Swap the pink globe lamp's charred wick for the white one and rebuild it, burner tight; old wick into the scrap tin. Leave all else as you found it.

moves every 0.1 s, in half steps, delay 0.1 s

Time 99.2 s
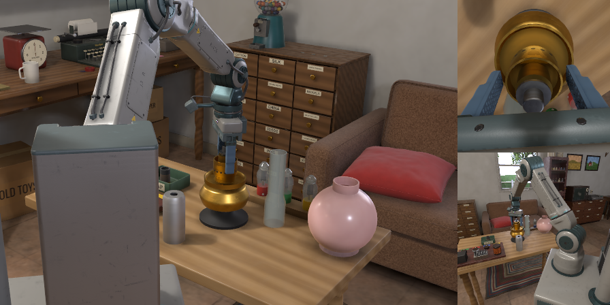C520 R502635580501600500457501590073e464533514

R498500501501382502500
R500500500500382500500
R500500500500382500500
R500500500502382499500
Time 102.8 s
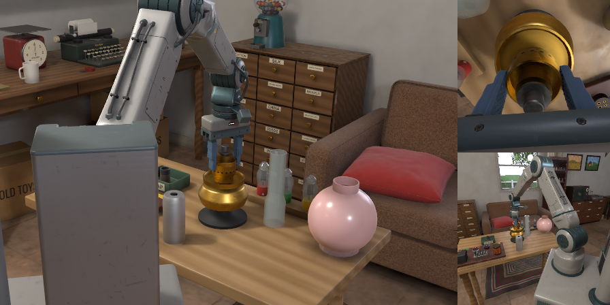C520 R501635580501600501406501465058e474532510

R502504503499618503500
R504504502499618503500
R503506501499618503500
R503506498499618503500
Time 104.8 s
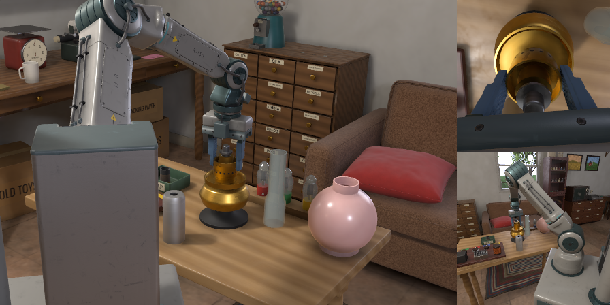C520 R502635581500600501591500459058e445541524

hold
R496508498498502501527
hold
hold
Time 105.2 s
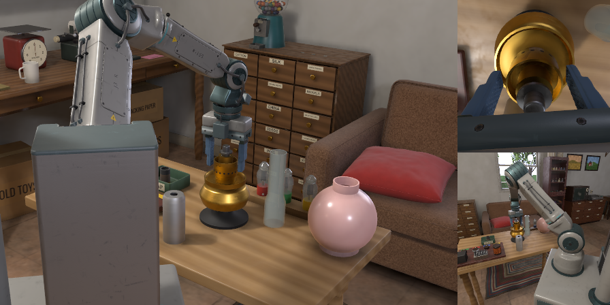C520 R501636581500600500591500458085e444542524

hold
R502500499
R502500499
R502500499
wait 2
R500472500
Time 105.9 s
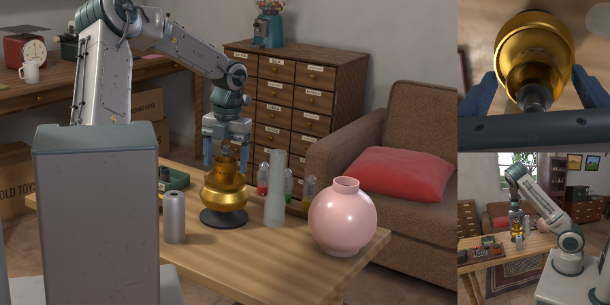C520 R502636580500600500591500458085e445542524

R501442502500498500500
R503412501500492500500
R506398498500482500500
R512390497500464500500
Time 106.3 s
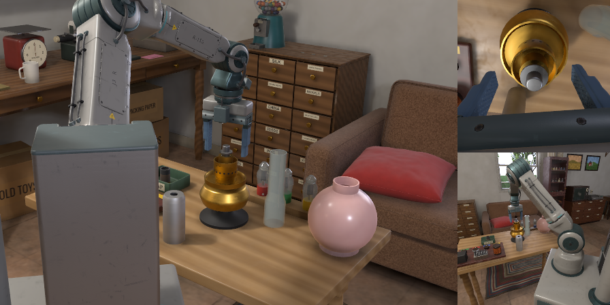C520 R502620580500600500593500464085e445536518

R521392496500444500496
R532412494500424500500
R538436493500410500500
R541466490501404502500
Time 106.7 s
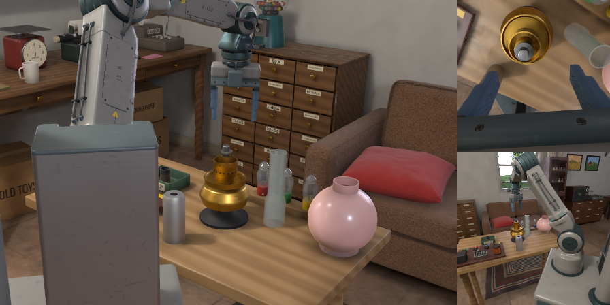C520 R508601579501600500599499514081e452531512

R543488489501402502497
R545508488500404500500
R544522491500404500500
R544534491500404500500
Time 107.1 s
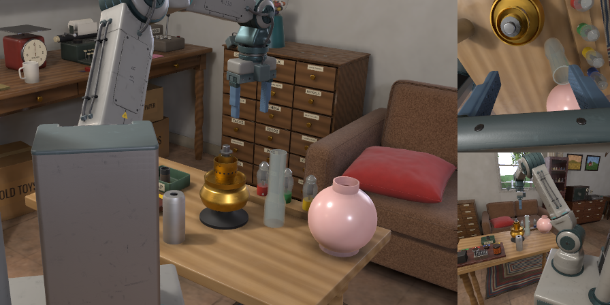C520 R517602577500600500567500574078e461530511

R546542490500404500500
R543548489502404499500
R540550489502404499497
R537550491500412500500
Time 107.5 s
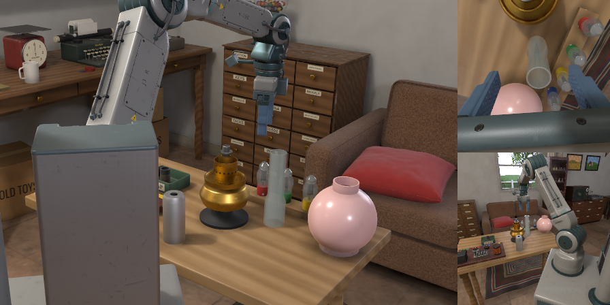C520 R526611575500600500504500600077e469532512

R531544492500426500500
R517526496500456500500
R505508497500482500500
hold
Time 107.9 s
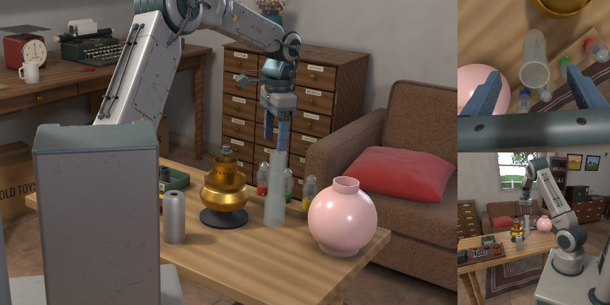C520 R531618574500600500469500595075e474534512

hold
hold
hold
R507522503
R513546506
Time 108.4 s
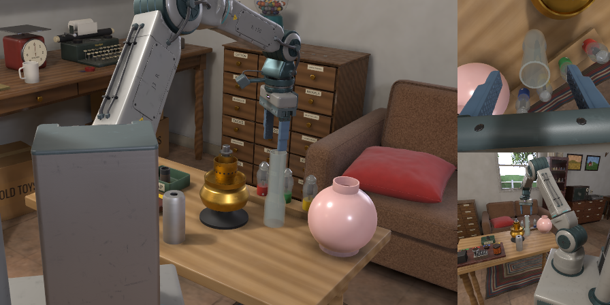C520 R531619574500600500469500595075e474534513

R515562505
R508564502
R504556500
R500548500
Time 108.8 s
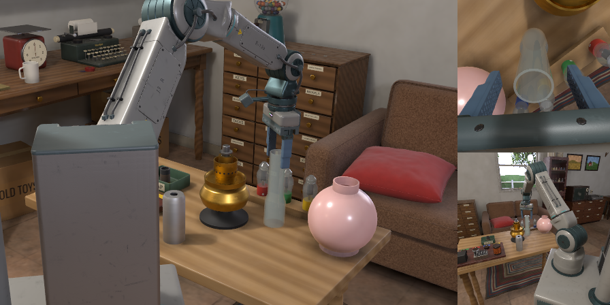C520 R533632575500600499469501595075e477539517

R500538500
R499530498
R500516500
hold
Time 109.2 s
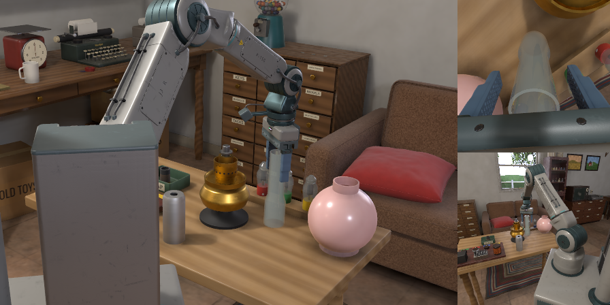C520 R533638575500600499469501595075e478541519

hold
R500500500500500500462
hold
hold
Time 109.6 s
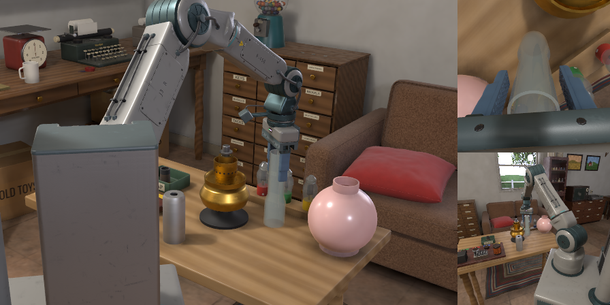C520 R533638575500600500469501595040e478541519

hold
hold
R500500500500500500494
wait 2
R500472500
R498442501
R496410500
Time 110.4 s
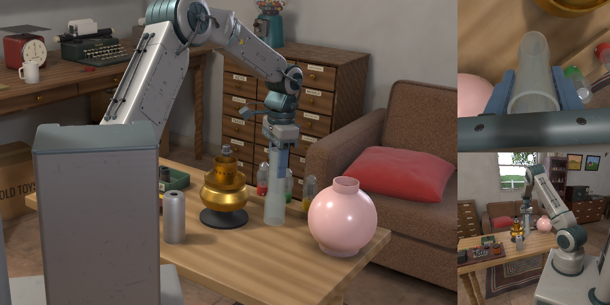C520 R533632575500600500469500595041e477539517

R491396501500498500500
R486390504500496500500
R479390504500494500500
R468394506500492500500
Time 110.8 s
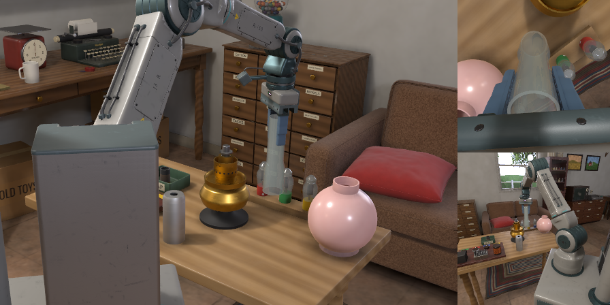C520 R530610576500600500466500594041e473533511

R460396509500490500500
R452400509500488500500
R441406511500486500500
R428418513500484500500
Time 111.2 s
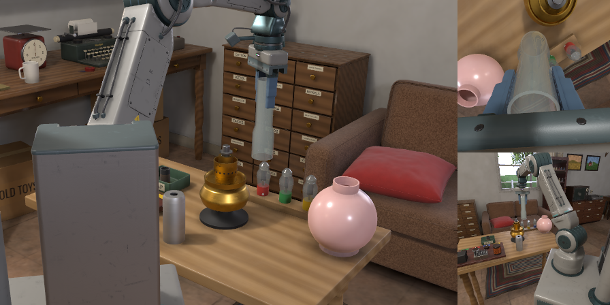C520 R520590577501600500459500591041e468528506

R420434515500482500500
R420476515500480500500
R429520514500482500500
R454550510
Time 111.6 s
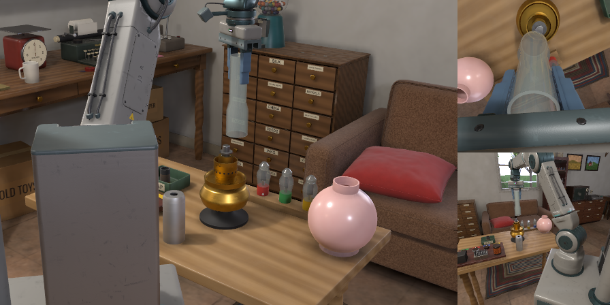C520 R504584580501600500447501585041e462525503

R483556504501496502500
R499552498
R502540499
R500522500
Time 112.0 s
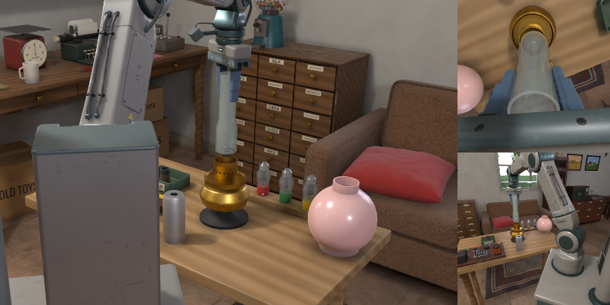C520 R502594580500600500445500584041e461525503

hold
hold
R500498500
R500500500
R501506497
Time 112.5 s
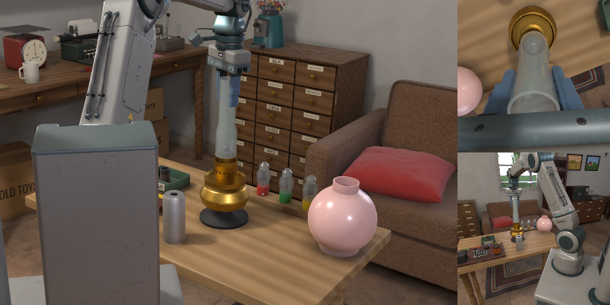C520 R502595580500600500445500584041e461525503

R501514494
R500516496
R501516497
R500510500
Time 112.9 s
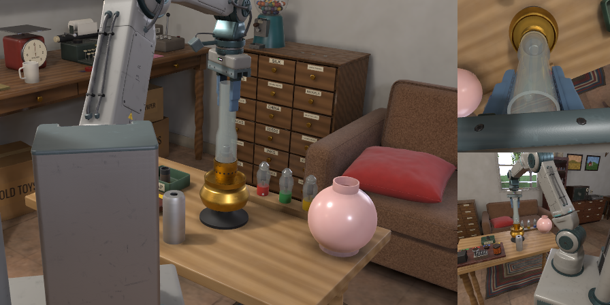C520 R502599580500600500445500584041e461525503

hold
hold
hold
R500510500
R500518500
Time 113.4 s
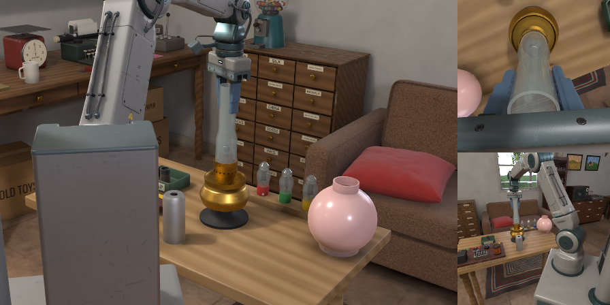C520 R502600580500600500445500584041e461525503

R500516500
R500504500500500500534
hold
hold
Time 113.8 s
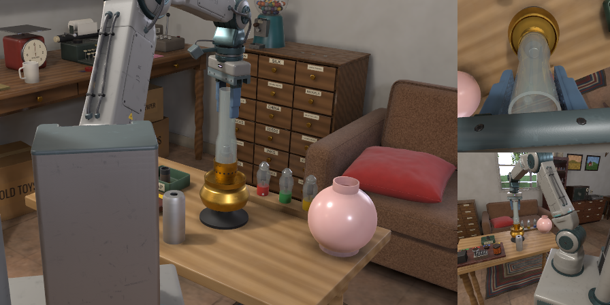C520 R502602580500600500445500584074e461526504

hold
hold
R500500500
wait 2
R503474501
R514450503500500500503
R550452516501498497500
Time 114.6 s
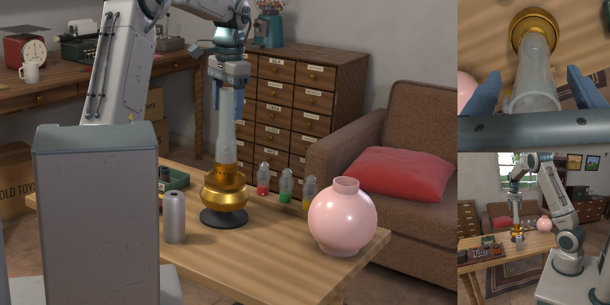C520 R502599580500600500445500584076e462525503

R588476527502498496503
R611500529502498496500
R617514520502496496503
R615522510504496495500
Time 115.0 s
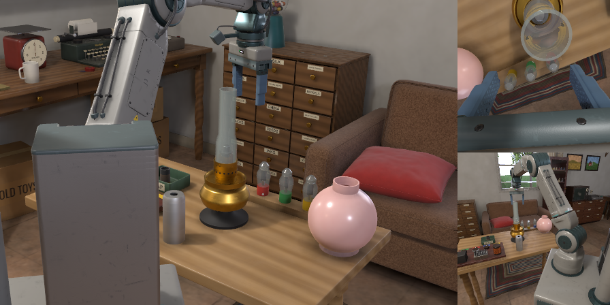C520 R520594585503600501444500583084e472533512

R615530498504496495500
R609536478504498495500
R599540458504498495505
R585542439504496495500
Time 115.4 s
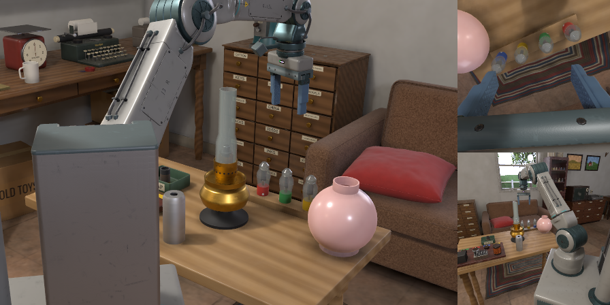C520 R544601583505600504442500581089e483539515

R572542423504496495500
R558540409504496495500
R546538400503496493500
R533536396
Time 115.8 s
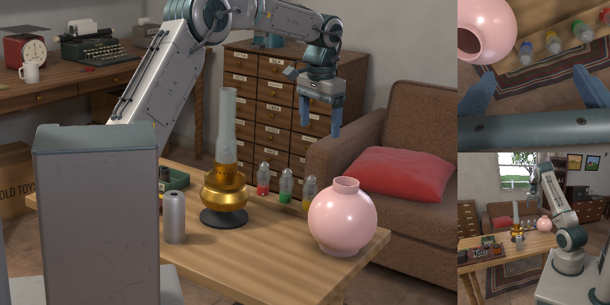C520 R558610567508599507439500580089e487535507

R526534396502498496500
R520528412
R511520431501498497500
R504510465
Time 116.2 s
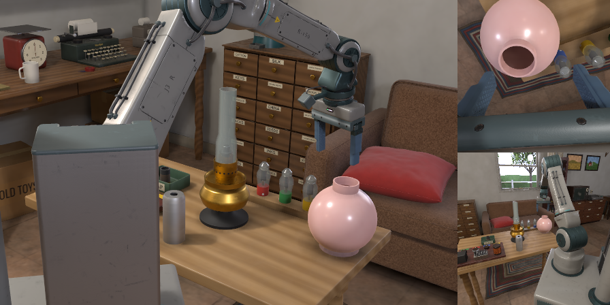C520 R564616547511599509438500579089e487529498

R501504487
hold
hold
R514518510
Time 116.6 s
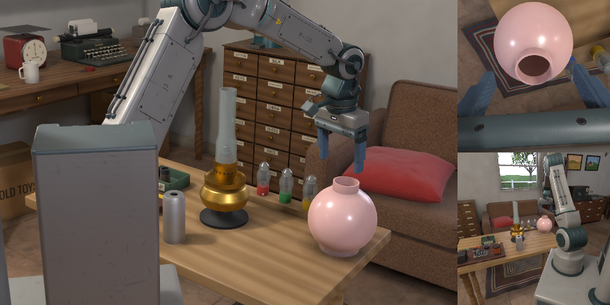C520 R564617544511599508438500578089e487529497

R529536520
R528552518
R514554510
R503546505
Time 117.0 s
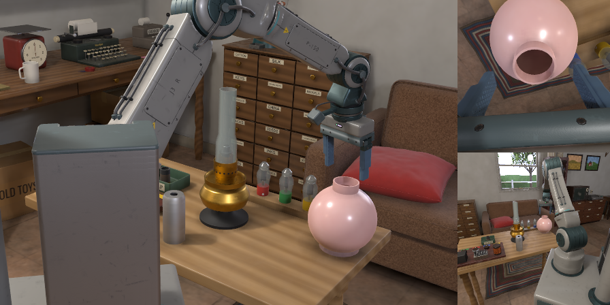C520 R569625547511599508438501578089e492534502

R502536503
R503520501
hold
hold
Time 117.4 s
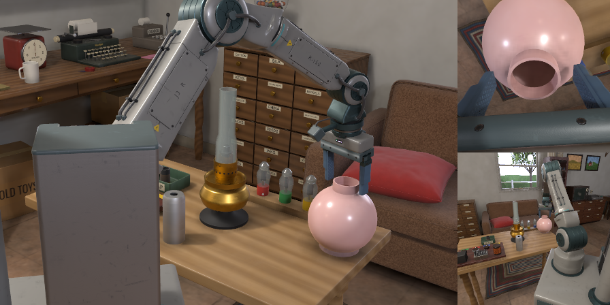C520 R569632548511599508438501578089e494536504

R500500500500500500464
hold
hold
hold
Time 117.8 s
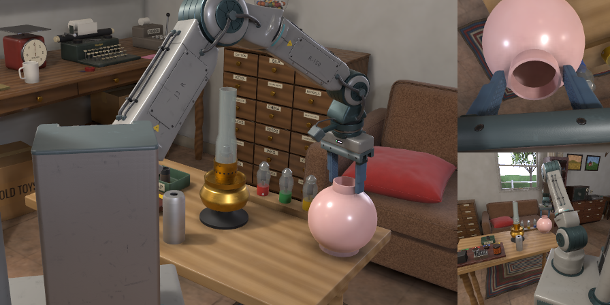C520 R569632548511599508438501578056e494536504

hold
R500500500500500500495
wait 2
R500472500503500501504
R498442501
R490410506502498499500
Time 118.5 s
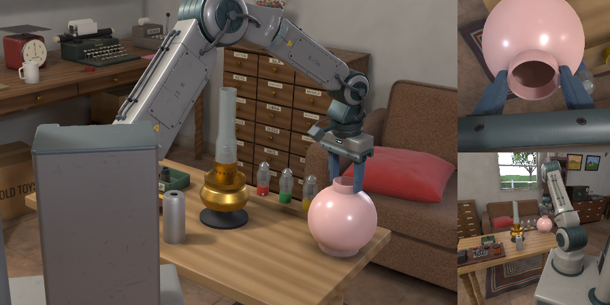C520 R569629548511599509438500578057e493534502

R479398511499494498500
R470392517499490498500
R464394518500490500500
R459398521500490500500
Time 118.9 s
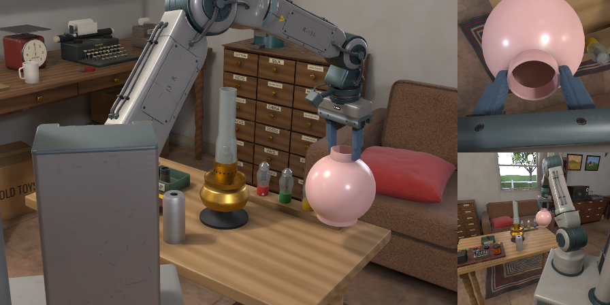C520 R565608550511599509434501575057e486529498

R454400524500488500500
R450402525502488499500
R448404526502488499500
R446406527500488500500
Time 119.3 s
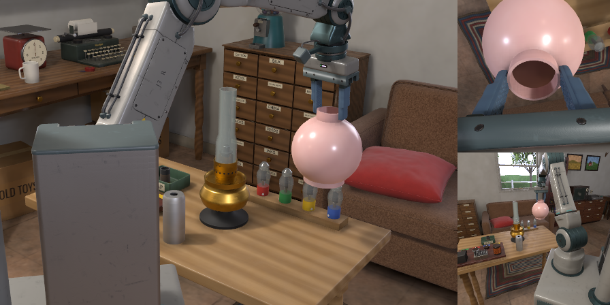C520 R555587555510599510429500570057e479524494

R443410529500488500500
R441410530500488500500
R438412530502486499500
R438414532502486499500
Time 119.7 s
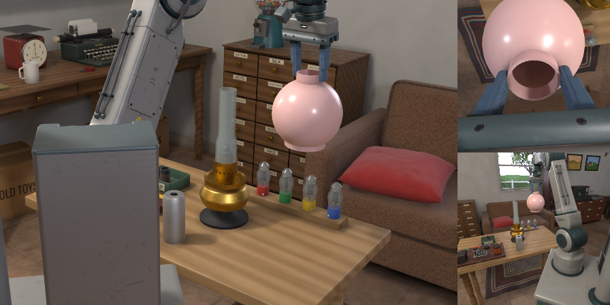C520 R542569560509599510423501563057e475523493

R434416535501486502500
R433418536501486502500
R433422536500486500500
R428426536500484500500
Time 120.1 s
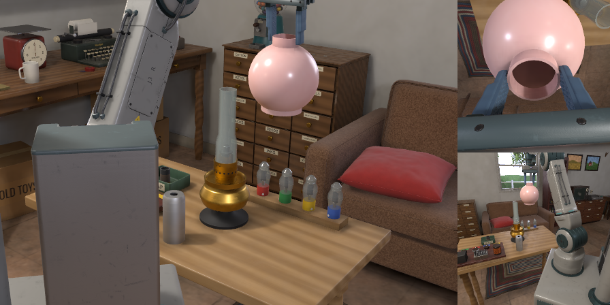C520 R529552567507599511416500555057e473524496

R423430539502484499500
R420440541502482499500
R415458542500482500500
R426506537500484500500
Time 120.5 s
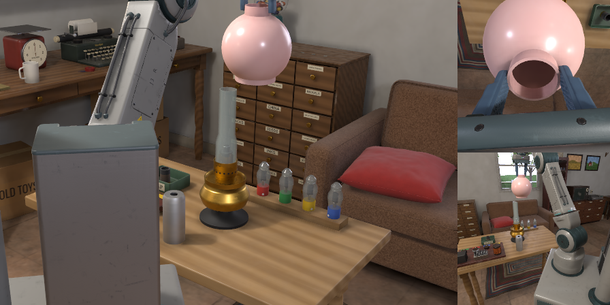C520 R512538575507599512410501544057e472528504

R444554528500486500500
R467588511
R488606503
R499614498
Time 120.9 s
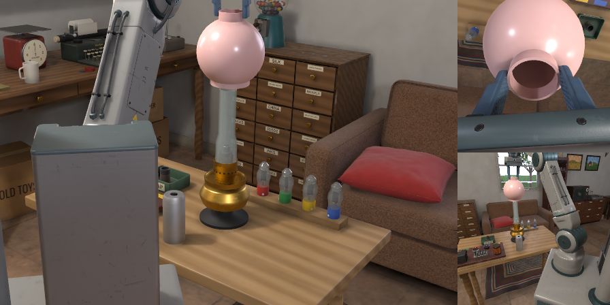C520 R502551580506599513407501537057e464522497

R501612497
R500610496
R501610497
R499610498
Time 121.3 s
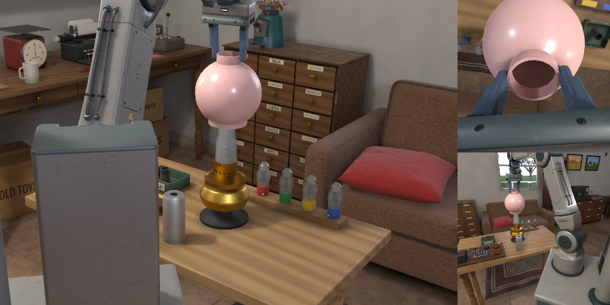C520 R502575580506599513407500537057e462520493

R499606498
R499592498
R499574498
R499554498
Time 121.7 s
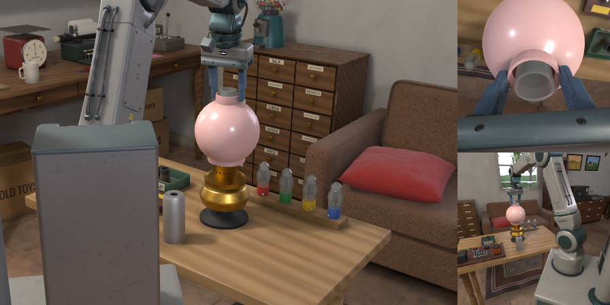C520 R502596580506599513407500537057e463521495

R499538498
R500526500
R500520500
R500512500
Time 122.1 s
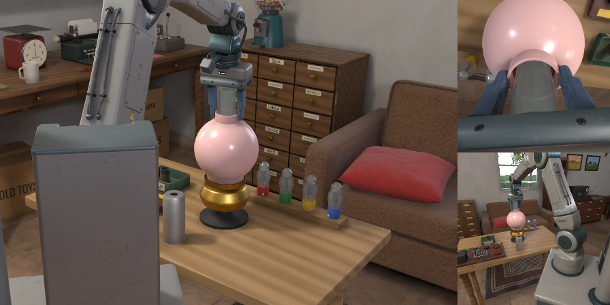C520 R502605580505599512407500537057e463522497

hold
R501500497
hold
R500502500500500500534
R500502500
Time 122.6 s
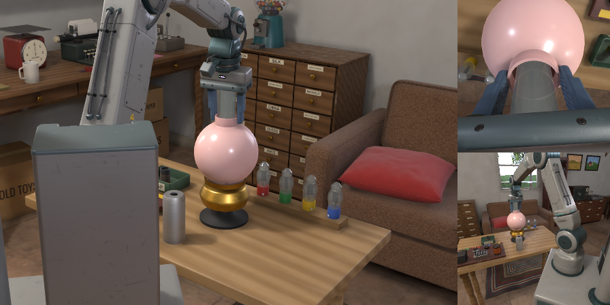C520 R502606580506599513407500537056e463522497

hold
hold
R499496498
R499480498
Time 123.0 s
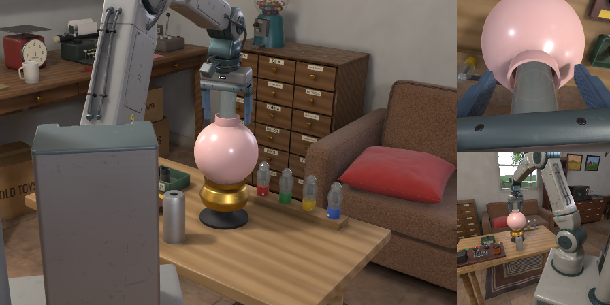C520 R502606580506599513407500537091e463522497

R498460494
R497440492
R495428489
R494420487
